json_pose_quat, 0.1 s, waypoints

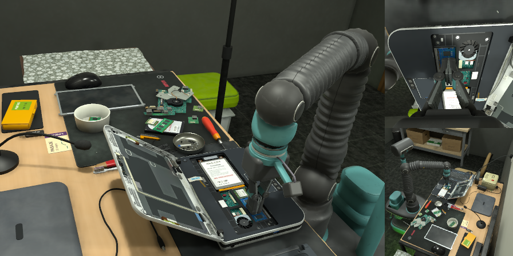R 418 191 37, 2 -1 -100, 100 -3 2, 0. Camera 805 661 575, -38 -76 -53, -91 40 8
{"arm": {"position": [0.418, 0.191, 0.037], "rotation": [0.008, 0.717, 0.697, 0.003], "gripper": 0.000}}

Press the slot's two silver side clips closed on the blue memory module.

{"arm": {"position": [0.417, 0.192, 0.030], "rotation": [0.011, 0.718, 0.696, -0.009]}}
